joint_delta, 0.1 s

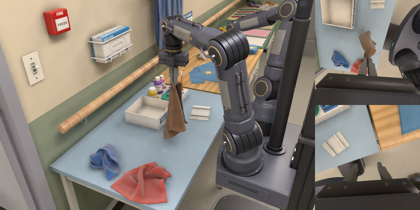R joints 29 -4 3 107 -19 68 -10, 314 -409 223, 0 0 -100, -17 -99 0, 58. L joints -41 12 -11 88 -15 90 -49, 382 110 347, 1 0 -100, -98 -18 -1, 4. Torso joints 450. Base. Camera -128 1002 830, 48 -72 -50, -84 -53 -4

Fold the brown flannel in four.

L500500500500500500498496
